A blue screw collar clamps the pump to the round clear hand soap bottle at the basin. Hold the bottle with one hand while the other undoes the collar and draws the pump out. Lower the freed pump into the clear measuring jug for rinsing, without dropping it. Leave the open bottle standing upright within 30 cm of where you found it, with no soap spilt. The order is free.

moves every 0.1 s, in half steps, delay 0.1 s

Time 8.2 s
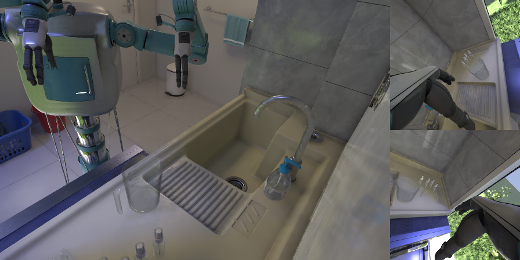C536 R399579416500600500511500401096t515488623i521606624m504606625e325545429 L494586440500600500489500599096t515512623i521394624m504394625e510588512

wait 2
R500498500 L500498500
Re502506500 Le502500498
Re502510502 Le504500498
Re504512502 Le504502498
Re504512502 Le504500496
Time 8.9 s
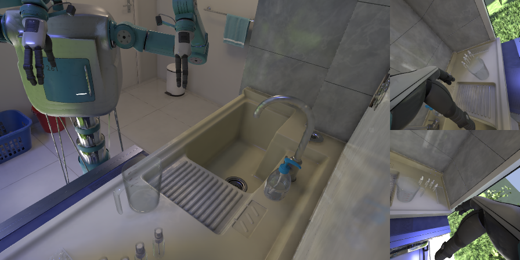C536 R399579416500600500511500401096t515488623i521606624m504606625e325546429 L494585440500600500489500599096t515512623i521394624m504394625e510588512

Re504514502 Le504500496
R500498502e506518502 L500498502e504502496
Re506520502 Le502502496
Re506522502 Le502502496
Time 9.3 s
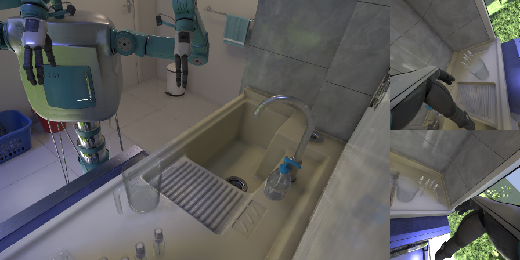C536 R399579416500600500511500401096t515488623i521606624m504606625e326549430 L494585440500600500489500599096t515512623i521394624m504394625e511588511

Re508522502 Le500504496
Re508522502 Le500504494
Re508522502 Le498504494
Re508522504 Le498506494
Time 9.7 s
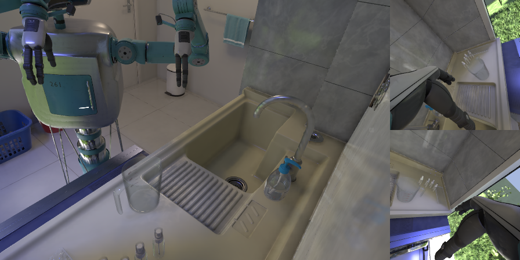C536 R399579416500600500511500401096t515488623i521606624m504606625e328554430 L494585440500600500489500599096t515512623i521394624m504394625e511589510

Re508522504 Le496506494
R500500500e510522504 Le496506494
Re510522504 L500500500e496508494
Re510522504 Le494508492
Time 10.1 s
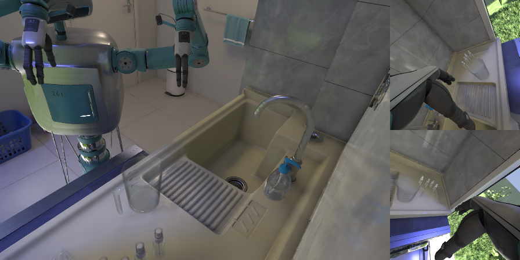C536 R399579416500600500511500401096t515488623i521606624m504606625e330558431 L494585440500600500489500599096t515512623i521394624m504394625e510590509

R500502500e508520504 Le494508494
Re506516502 Le496506494
Re506512502 L500502500e496506496
Re506510502 Le496506496
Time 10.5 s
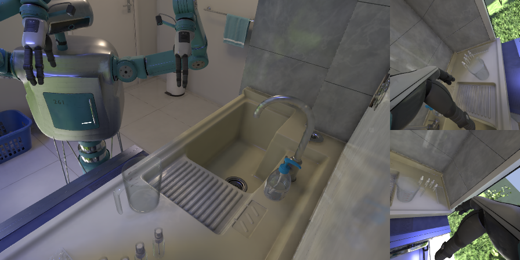C536 R399579416500600500511500401096t515488623i521606624m504606625e331563431 L494585440500600500489500599096t515512623i521394624m504394625e509592507

R500504498
hold
hold
hold
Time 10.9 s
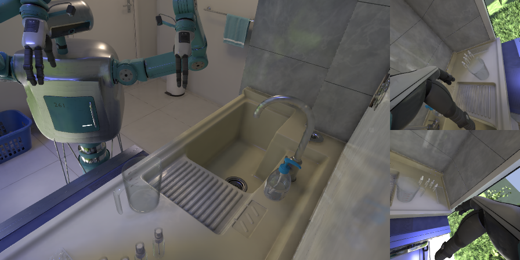C536 R399579416500600500511500401096t515488623i521606624m504606625e332564432 L494585440500600500489500599096t515512623i521394624m504394625e509592507

hold
hold
R500500500
Lt500499500i500501500m500501500
R510512504500500498500 L508506488500500496500t500494501i500506501m500507500
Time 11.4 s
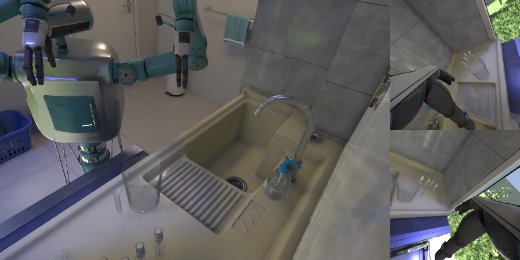C536 R399579416500600500511500401096t515488623i521606624m504606625e332564432 L494585440500600500489500599096t515512623i521394624m504394625e509592507

R524528510500502494500e500500504 L522514474500500492500t500489501i500511501m500512500
R540548516500504488500e498494508 L540522456502500488500t500485501i500514501m500512500
R552564523502506484500e500488512 L555530441502500482500t500487500i500512500m500512500
R560576527502506480500e504486514 L563534431502500478500t500488500i500511500m500512500
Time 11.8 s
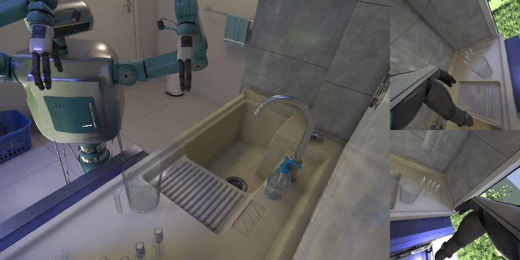C536 R404585418504600500509500400096t515488623i521606624m504606625e332564432 L499588435505600501489500599082t515501624i521406626m504404625e508592505

R562582527502506476500e508484518 L567538427502500478500t500493500i500504500m500504500
R560586523502506472500e508482520 L569540425502500478500t500498500i500501500
R556588519502508468500e512494510 L569540425500500476500t500499500i500501500m500501500
R548588514500510466500 L569540427500500476500t500487499i500509499m500506499
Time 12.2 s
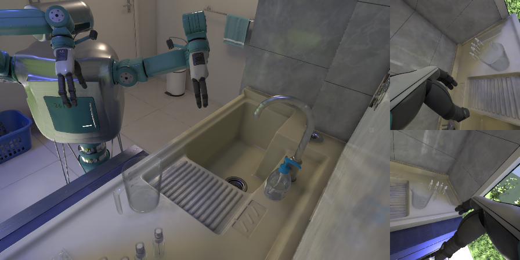C536 R417602423520598501505500400096t515488623i521606624m504606625e334560436 L513595420520598503489499599062t515491624i521414626m504413625e508588501

R540586508500510464500 L571540429500500476500t500499500i500502500m500503500
R532578500500512462500e510538468 L573542433500500474500m500502500
R522572496498512462500e508550460 L575544439500500472500i500497500
R514568494498510462500e504562454 L579548445502500472500i500499500
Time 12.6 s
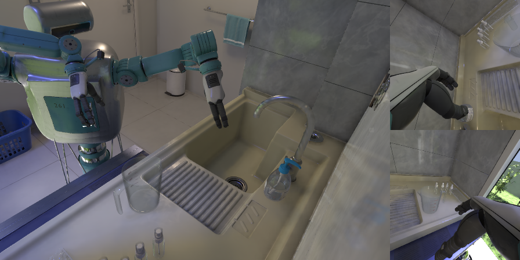C536 R427619425544590498497500400096t515488623i521606624m504606625e337565433 L528604406536593505489499599055t515487624i521418625m504416625e506584494

R510564492498510462500e503582446 L581552449502500472500
R506560488496512462500e507600446 L582552455500500470500
R506560488494512462500e507606450 L584554461500500468500
R506558488494510464500e506610462 L584554471502500468500
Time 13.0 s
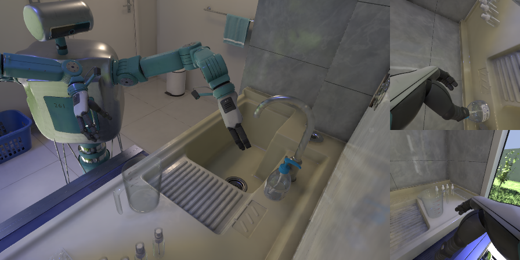C536 R430632423566575492489500401096t515488623i521606624m504606625e338581422 L546614395554584507488499599058t515490624i521416625m504416625e504584485

R508556488494510464500e506606472 L584554481502500468500
R506550490494510470500e506590482 L572548491502502472500
R504540494496508476500e504570490 L556540495502502480500
R502522496496504486500e502542496 L534524496500500488500
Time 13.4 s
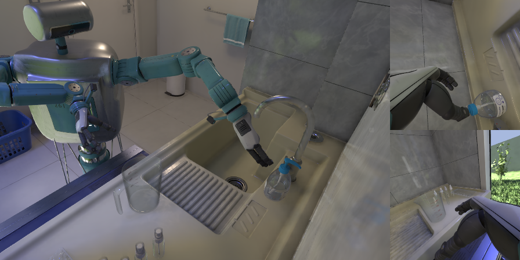C536 R432643421582556485481500402096t515488623i521606624m504606625e339603416 L563624391570570509488499599058t515490624i521417625m504416625e504588478

L514508498
hold
L500500500
hold
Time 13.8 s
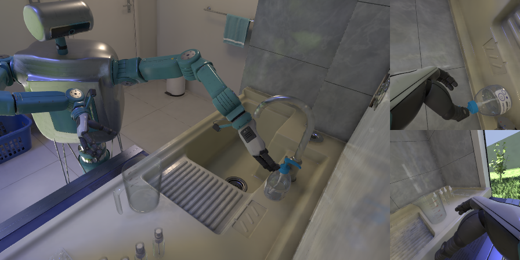C536 R432646420585550482480500402096t515488623i521606624m504606625e339608415 L568627390574567509488500599058t515490624i521417625m504416625e504590477

L504504502
L516512506
L532524508
L546536510500498502500
L552542511
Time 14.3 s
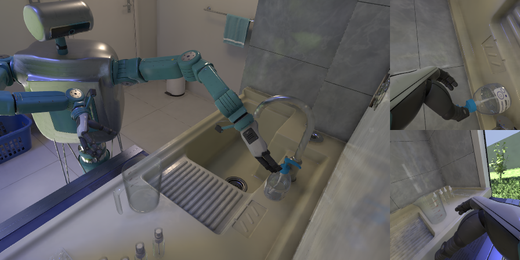C536 R432646420585550482480500402096t515488623i521606624m504606625e339608415 L571629391574567509488500599058t515490624i521417625m504416625e504591476

L546538508
L536530506t500496500i500504500m500504500
L526522504t500495500i500505500m500505500
L518516502t500495500i500505500m500505500
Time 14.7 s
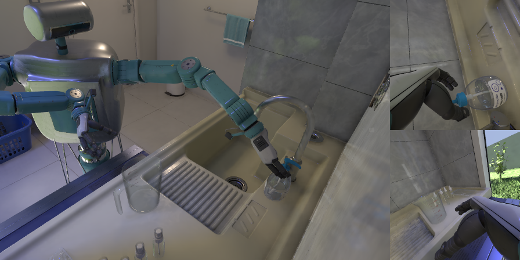C536 R432646420585550482480500402096t515488623i521606624m504606625e339608415 L581637393573567510487500599057t515489624i521417625m504417625e504596472

L510508500t500496500i500505500m500505500
Lt500496500i500504500m500504500
Lt500494500i500504500m500502500
Lt500501500i500501500
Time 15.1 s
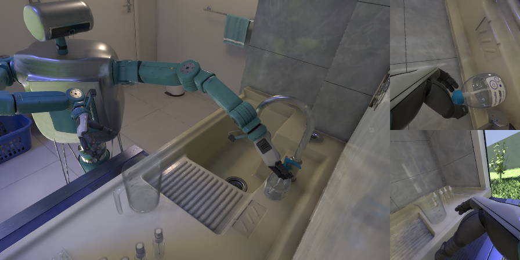C536 R432646420585550482480500402096t515488623i521606624m504606625e339608415 L583639394573567509487500599045t516484624i521424625m504424625e504598470

Lt500497500i500505500m500505500
Lt500492500i500510500m500511500
Lt500488500i500512500m500512500
Lt500488500i500508500m500511500
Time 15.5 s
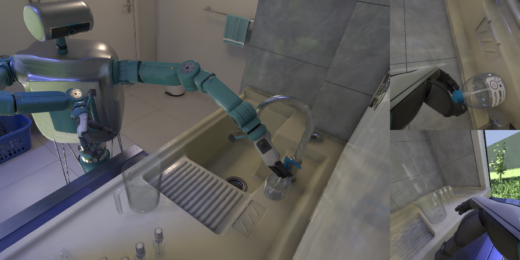C536 R432646420585550482480500402096t515488623i521606624m504606625e339608415 L583639394573567509487500599031t516478625i521431626m504431625e504598470

Lt500497499i500503499m500501499
Lt501483495i499511496m500506497
Lt503469488i499520492m500510495
Lt504462483i499525490m500514494
Lt504463484
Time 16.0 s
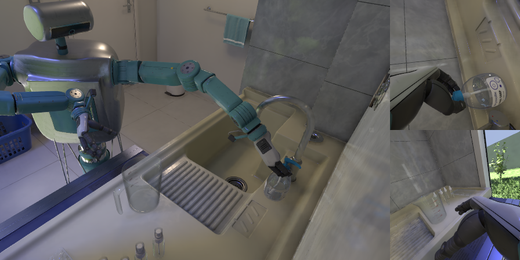C536 R432646420585550482480500402096t515488623i521606624m504606625e339608415 L583639393573567509487500599025t516474624i521435625m504433625e504598470

Lt504463484i499526490m501516494
hold
hold
hold
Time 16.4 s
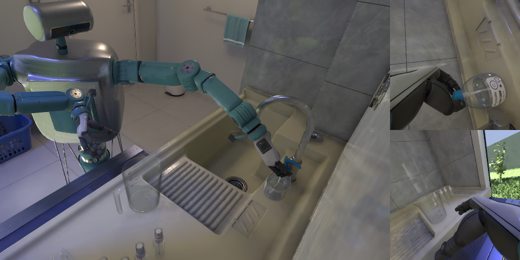C536 R432646420585550482480500402096t515488623i521606624m504606625e339608415 L583639394573567509487500599024t516473624i523435625m504433625e504598470

L498488502
L492476506
L478464514500504500500t502464484i496524490m500514494
L458458524500510500500
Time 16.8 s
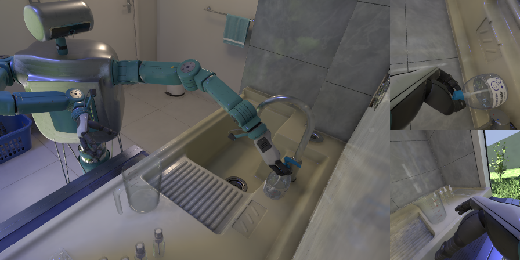C536 R432646420585550482480500402096t515488623i521606624m504606625e339608415 L583638394573567510487500599024t517473624i524436625m504434626e504597472

L438460537500516500500t502465485i497523490
L422466545500520500500
L411472549500524502500
L405476551500526502500
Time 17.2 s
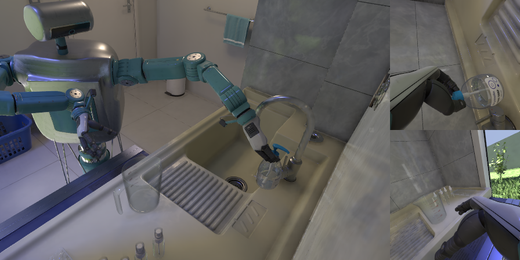C536 R432646420585550482480500402096t515488623i521606624m504606625e339608415 L571630401574567502498500600024t517473624i519435625m503435625e509597490

L403480551500526500500
L405480551500526500500t502464484i501525490e498616536
R500500500 L407478553502526500500
L407480555502526500500
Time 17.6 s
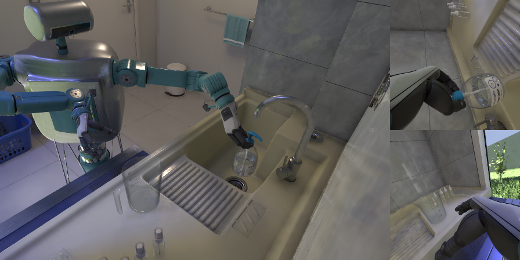C536 R432646420585550482480500402096t515488623i521606624m504606625e339608415 L551626410573568487517501599024t517473624i519435625m503435625e511621504

L405482549500528500500
L402488541502532500500
L402494529502534500500
L402500519502536500500t501463484
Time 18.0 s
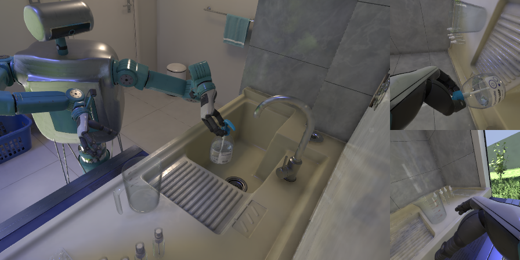C536 R432646420585550482480500402096t515488623i521606624m504606625e339608415 L531622420569567472537501593024t517473624i520435625m503434625e508635508

L404504511502538500500
L404508507502540502500
L406508503500540502500
L406508503500538500500
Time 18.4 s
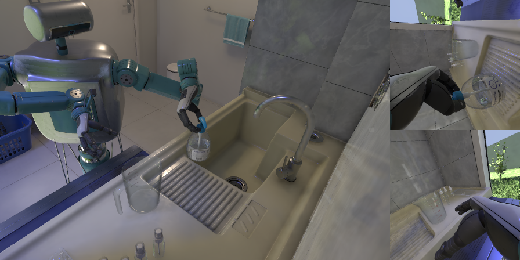C536 R432646420585550482480500402096t515488623i521606624m504606625e339608415 L510623422559567456560500580024t516473624i520435625m503434625e506640508

L406508503500538500500t501464484e498502504
L406508501502540502500
L408508501502540502500
L408508501500540500500
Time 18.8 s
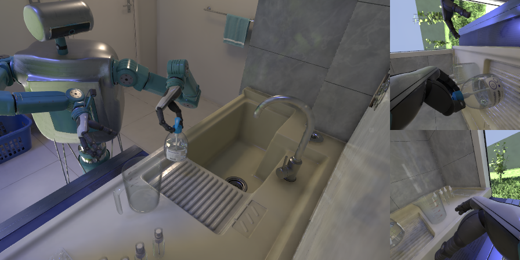C536 R432646420585550482480500402096t515488623i521606624m504606625e339608415 L490625422545567441579500561024t515474624i520435625m503434625e506642508

L408508501500538500500
L408508501500538502500
L408508501500538502500
L410508501500538502500
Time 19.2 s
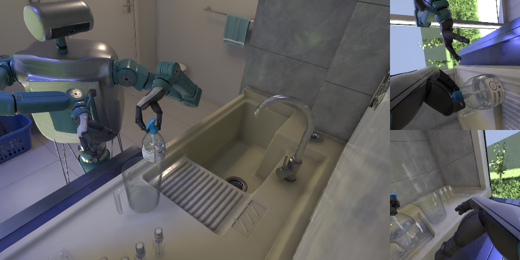C536 R432646420585550482480500402096t515488623i521606624m504606625e339608415 L470627421528567431593500537024t515474624i520435625m503434625e507640506

L416506501500536500500
L426506501500532500500
L442504499500526502500
L458502500500518502500
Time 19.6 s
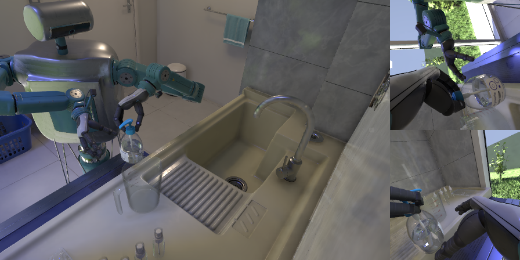C536 R432646420585550482480500402096t515488623i521606624m504606625e339608415 L452629421510568427599499513024t515474624i520435625m503434625e509632504

L478500500500510502500
hold
hold
hold
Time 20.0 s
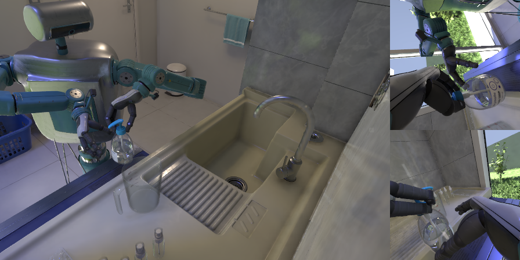C536 R432646420585550482480500402096t515488623i521606624m504606625e339608415 L446629421503568426600500504024t515474624i520435625m503434625e510627503

R512510504500498498500e506526500
R526522508e516552504
R544532506500498498500e530558510
R554536505500498496500e542530516
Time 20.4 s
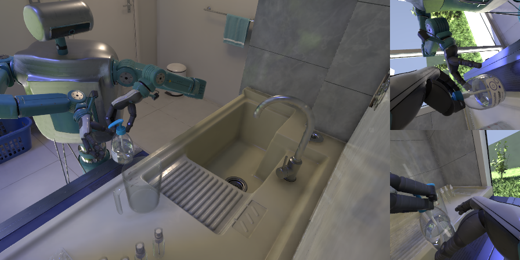C536 R435648421585550483481500402096t515488623i521606624m504606625e341613416 L446629421503568426600500504024t515474624i520435625m503434625e510627503

R552534501500498498500e542508516
R544526496e536500516
R534520496e528502514
R524516498e520502510
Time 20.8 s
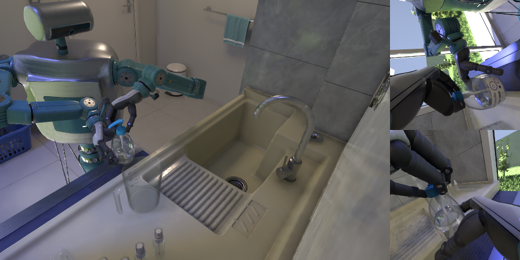C536 R446654421586549484482500402096t515488623i521606624m504606625e349617419 L446629421503568426600500504024t515474624i520436625m503434625e510627503

R514508500
hold
Li500523490m501515493
Rt500502501m500497500
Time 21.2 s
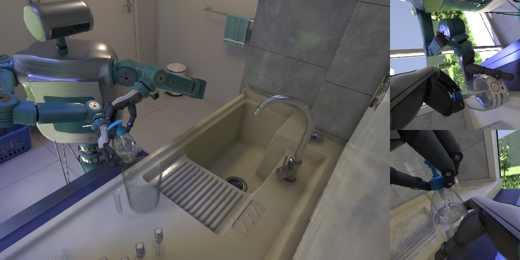C536 R449656420586549484482500402096t515488623i521606624m504606625e352617421 L446630421503568427600500504024t513474624i520436625m503433626e510627503

Rt500508501m500492500
Rt500511501m500488500
Rt500512501m500488500
Rt500512500m500488500
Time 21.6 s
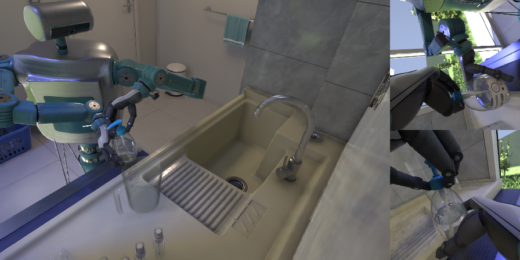C536 R449656421586549484482500402092t515495624i521606624m504599625e352617421 L446629421503568427600500504024t513474624i520436625m504434626e510627503

Rt500512500m500488500 Lt505462484i500523491m501516493
Rt500505501i500495502m500498500
R500500500t501520500i499484504m500493500
Rt502536497i499475505m500488499
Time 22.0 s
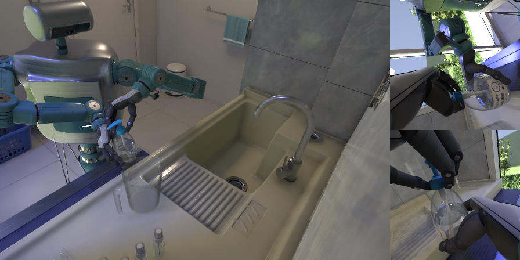C536 R449657421586549484482500402080t515503624i521605624m504592625e352617421 L446629421503568426600500504024t514474624i524437625m504434626e510627503

Rt502541493i499475503m500485498 Lt504463484i496522491
Rt503542492i500475503m501482497
Lt504464485i496521491m500515493
Ri500479502
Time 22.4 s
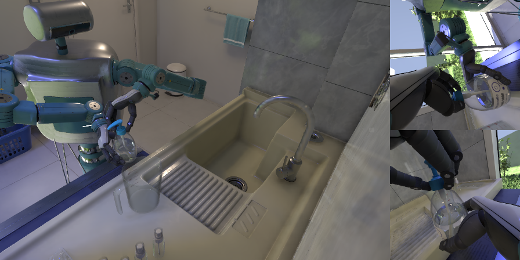C536 R449657421586549484481500402074t515506625i520597626m504591625e352617421 L446629421503568426600500504024t514474624i524437625m505434626e510627503

hold
hold
hold
L498502500t502481494i498511496m500508497
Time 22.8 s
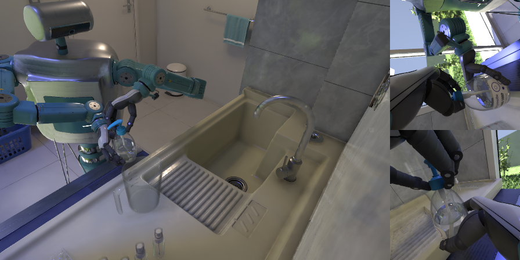C536 R449657421586549484481500402073t515506624i521597626m504592625e352618421 L446629421503568426600500504024t514474624i523437625m504434626e510627503

Lt500499500i500501500m500501500
L500500500502502500500t500501500i500499500m500499500
Lt500501500i501498500m500498500
L500498500508500500500t500501500i500498500m500497500
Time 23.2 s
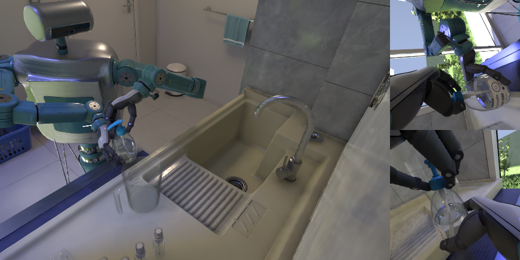C536 R449657421586549484482500402073t515506624i521597626m504592625e352618421 L446629421503568427600500504028t514477624i523435625m504432626e510627503

L500498498514500500500t500502500i500497500m500497500
L500498496524500500500t501507500i499492500m500493500
L500498494532500500500t501506500i499492500
L500496494536500502500t501503500i498494500
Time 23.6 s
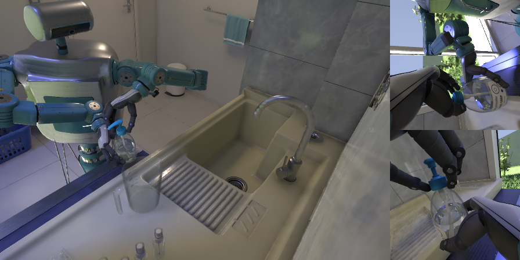C536 R449657421586549484482500402073t515506624i521597626m504592625e352618421 L446630421503577437600500504037t514481624i523430625m504427626e512616502

L500496494538500502500
L502498492538500502500t500499500i499499500
L500498492538500502500m500500499
Ri500481503m500482498 L500498492538500502500
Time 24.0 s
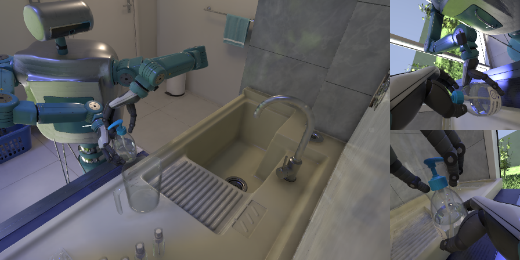C536 R449657421586549484482500402073t515506624i521597626m504592625e352618421 L447629420501592460600500504042t515482624i521426625m504424626e508591499

L500496492538500500500
L500498492538500500500
L500500494536500500500
L500500494528500502500e482486458
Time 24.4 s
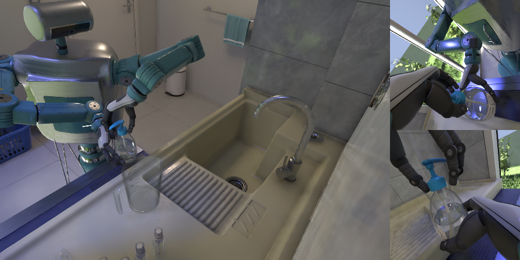C536 R449657421586549484482500402075t514506624i521600626m504591625e352618421 L446629420501599487600500504042t515482624i521425625m504425625e502579488

Rt506541493m500483498 L500500496520508500500e490502462
L500500498512544498500
L500500500504582498500
L498500500500602500500e467512412
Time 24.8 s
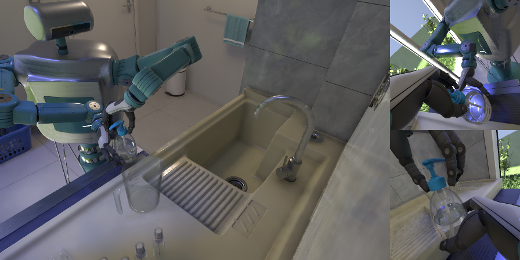C536 R449657421586549484482500402075t515505624i521600626m504591625e352618421 L447629420500600500598500483042t515482624i521425625m504425625e499577478

L500500500500608500500
L500502500500608500500
L498500500500608500500
L498500500500608498500
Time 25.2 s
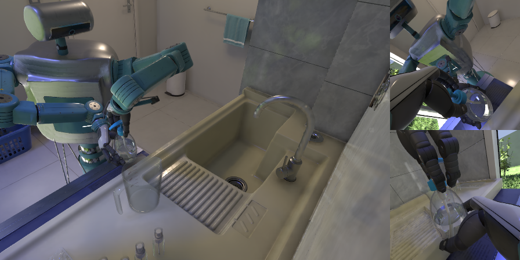C536 R449657421586549484482500402075t515505624i521600626m504591625e352618421 L446629420499600500558500418042t515482624i521425625m504425625e490578461

L500500500500600498500
L500500500500564498500
L500500500500524500500
L502500500500504500500
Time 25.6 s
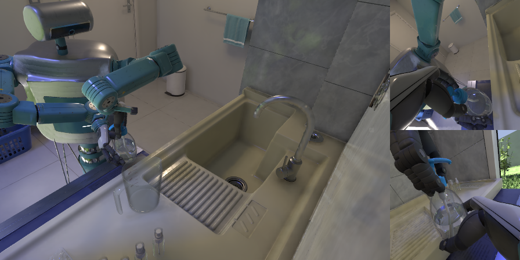C536 R449657420586549484482500402075t515505624i521600626m504591625e352618421 L446629420500600500504500400042t515482624i521425625m504425625e482578452

hold
Rt504542492i500479503
R498498500498500500500 L500500500
R500498498 L504502498
R498500496496500502500 L504502496
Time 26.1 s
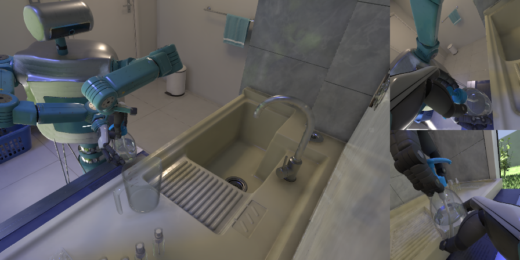C536 R449657420586549484482500402074t515505624i521599626m504591625e352618421 L447629420500600500503500400042t515482624i521425625m504425625e482578452

R498500496494500504500
R496498496494500504500e504486502
R496498496494500502500e504484502
hold
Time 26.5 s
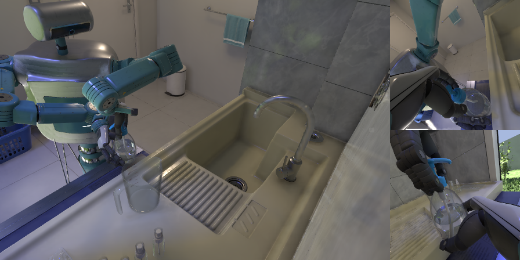C536 R449657420585550482482496402074t515506624i521599626m504591625e352616421 L447630419500600500503500400042t515482624i521425625m504425625e482578452

hold
hold
Ri500481503 Lt500494500i500506500m500505500
Lt500489500i500511500m500511500
Lt500488500i500512500m500511500
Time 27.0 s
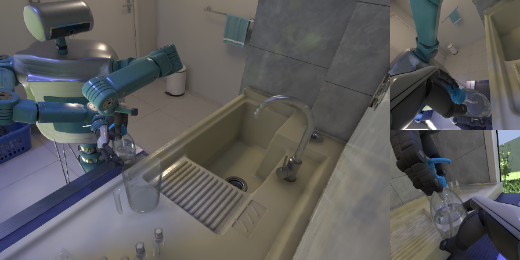C536 R448657419585549481482494402074t515506624i521599626m504591625e352615421 L447630419500600500503500400040t515481624i521426625m504425625e482578452

Lt500490500i500505500m500510500
R500498500 Lt501494498i499505498m500499499
Lt502479493i499515495m500502498
Lt504466485i499524490m501507495
